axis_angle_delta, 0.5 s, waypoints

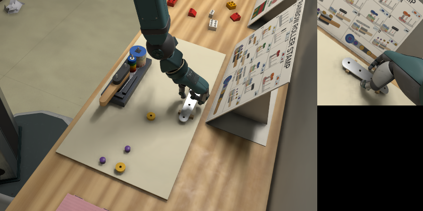R 608 -240 35, 8 11 -99, 81 -59 0, 26, tips 16 18 124, 15 74 125, 7 44 74. Base. Camera 289 -805 763, 22 59 -78, 97 -24 10

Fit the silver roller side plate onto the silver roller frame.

position: 0.1 0.2 -0.5; rotation: 0.10 -0.05 0.99 0.3; gripper: 1.7; thumb: -0.1 0.4 0.0; index: 0.0 -0.6 0.0; middle: 0.0 -0.1 -0.1
base: 0.0 0.0 0.0
